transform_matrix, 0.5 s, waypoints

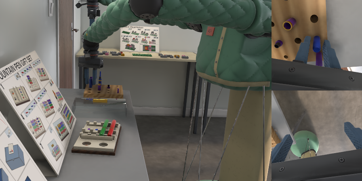R 551 -633 305, 0 0 -100, -34 -94 0, 110. L 662 -279 79, -1 0 -100, 76 -65 -1, 27. Camera 1089 1123 422, -42 -87 -25, -91 42 5
right matrix: 0.940 -0.341 0.001 0.551 -0.341 -0.940 0.001 -0.633 0.001 -0.001 -1.000 0.305; gripper: 0.110
left matrix: 0.647 0.762 -0.007 0.662 0.763 -0.647 0.003 -0.279 -0.002 -0.007 -1.000 0.079; gripper: 0.027

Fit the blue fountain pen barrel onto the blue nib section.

right matrix: 0.941 -0.337 0.002 0.551 -0.337 -0.941 0.000 -0.633 0.002 -0.001 -1.000 0.305
left matrix: 0.649 0.761 0.002 0.663 0.761 -0.649 0.004 -0.280 0.004 -0.001 -1.000 0.071
